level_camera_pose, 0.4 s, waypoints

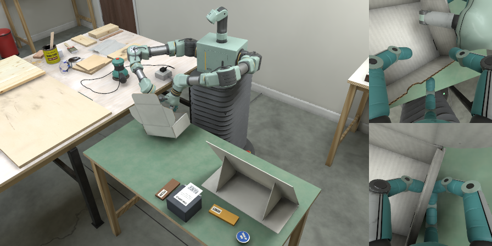R -262 1220 1512, 1 78 -63, -65 48 59, 5, tips 0 -19 132, 9 3 134, -2 4 133. L -165 1148 1554, -45 89 -6, -83 -38 41, 67, tips 0 42 144, 36 -21 144, -36 -21 144. Base. Camera 1236, -3 62 79, 100 4 0
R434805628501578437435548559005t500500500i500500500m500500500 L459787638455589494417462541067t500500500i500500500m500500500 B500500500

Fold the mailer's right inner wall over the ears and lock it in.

R435805628501578437435548559000t500509494i487495490m509492490 L457788644455589494417462541067t500501500
